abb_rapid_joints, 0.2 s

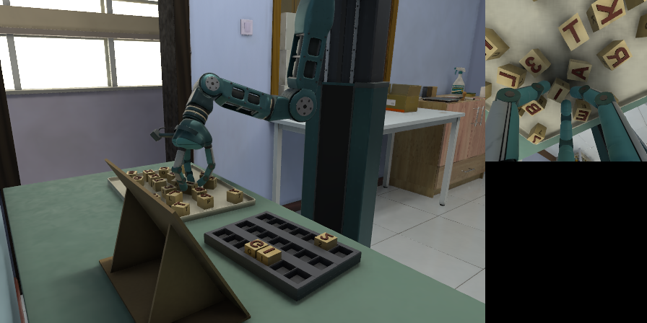R joints 26 1 108 25 -77 141, 415 -116 33, 0 0 -100, -97 -24 0, 30, tips 0 -38 153, 14 8 153, -14 8 153. Torso joints 701. Base. Camera 960 600 332, -69 -68 -27, -70 71 1
MoveAbsJ [26.4,0.7,107.7,25.1,-77.2,141.1], vmax, fine, tool0;
g_MoveTo 30.3;
Set_thumb [0.0,-38.2,152.9];
Set_index [14.2,8.2,153.0];
Set_middle [-13.6,7.9,152.6];
Set_torso [700.7];
Set_base [0.0,0.0,0.0];

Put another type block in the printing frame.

g_MoveTo 18.2;
Set_thumb [0.0,-31.2,152.9];
Set_index [9.2,5.2,153.0];
Set_middle [-8.6,4.9,152.6];
Set_base [0.1,0.0,0.0];
